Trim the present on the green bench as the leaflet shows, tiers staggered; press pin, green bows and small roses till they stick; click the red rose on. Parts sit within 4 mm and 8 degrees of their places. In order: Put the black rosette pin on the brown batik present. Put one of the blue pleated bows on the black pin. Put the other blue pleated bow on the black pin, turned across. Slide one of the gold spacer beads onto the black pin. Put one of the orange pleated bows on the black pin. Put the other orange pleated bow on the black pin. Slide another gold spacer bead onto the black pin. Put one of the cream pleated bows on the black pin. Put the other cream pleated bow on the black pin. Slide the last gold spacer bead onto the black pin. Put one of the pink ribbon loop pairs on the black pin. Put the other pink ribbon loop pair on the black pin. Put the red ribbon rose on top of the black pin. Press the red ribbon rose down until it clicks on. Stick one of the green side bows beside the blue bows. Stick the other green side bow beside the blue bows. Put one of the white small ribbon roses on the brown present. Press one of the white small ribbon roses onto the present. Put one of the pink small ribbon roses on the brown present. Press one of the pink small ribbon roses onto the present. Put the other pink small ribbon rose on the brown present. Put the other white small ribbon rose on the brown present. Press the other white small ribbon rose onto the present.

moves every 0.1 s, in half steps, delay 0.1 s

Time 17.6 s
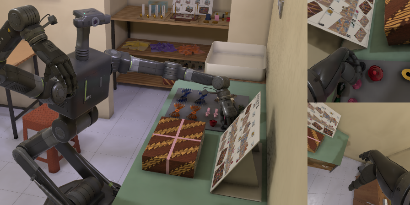C527 R431625530500600500588500452096t515488623i521606624m504606625r487607622l472604602e360629568 L594742662500600500464500593000t518464605i519446607m506457568r490460560l479461554e528697735

L496454499i501506497m500500497r500499498l500499498
L488426493
L470414480498500499500
L451416463497500500500t500495498m500499498r499499499l500499499
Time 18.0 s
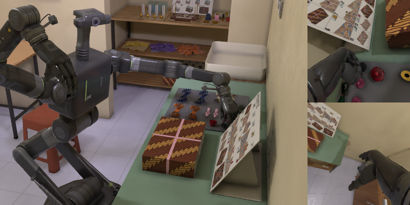C527 R431625530500600500588500452096t515488623i521606624m504606625r487607622l472604602e360629568 L593734662500600500464500593000t518463605i519446608m506457565r490460558l479460552e529694736

L434424445496500499500e504472508
L423438437
L413456432497500500500i501506496m500499499r500498499l500499499
L409464429497500500500
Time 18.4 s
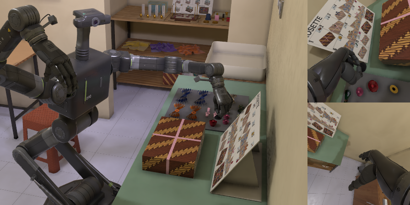C527 R431625530500600500588500452096t515488623i521606624m504606625r487607622l472604602e361629568 L582720652501600498464502593000t517463605i519446608m506456563r490459557l478459551e529688737

L407474430496500499500
L405480426
L405486426e505494466
L407490427497500500500e506492459
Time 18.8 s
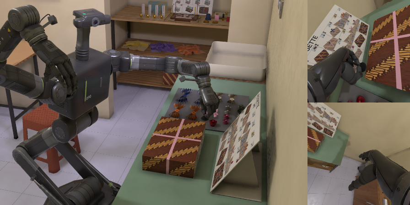C527 R431625530500600500588500452096t515488623i521606624m504606625r487607622l472604602e361629568 L563714638501600496464504593000t517463605i519446607m506455562r490457556l478458550e530688733

L407494427496500499500
L405496426
L413502432496500499500
L423508439
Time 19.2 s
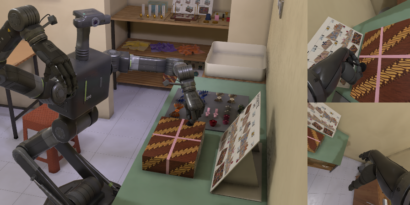C527 R431625530500600500588500452096t515488623i521606624m504606625r487607622l472604602e361629568 L545713623502600494464506593000t517463605i519446607m506455562r490457556l478458550e531687724

L443520457
L468528479
L488528496
L499514504
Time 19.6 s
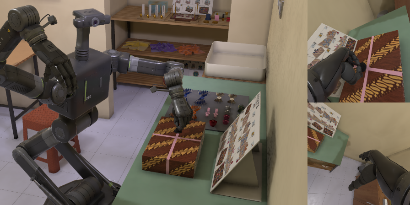C527 R431625530500600500588500452096t515488623i521606624m504606625r487607622l472604602e361629568 L533717613502600493464507593000t517463605i519446607m506455562r490457556l478458550e531689716

L500502503498500499500
hold
L499498502
L498500503t501496499i501506497
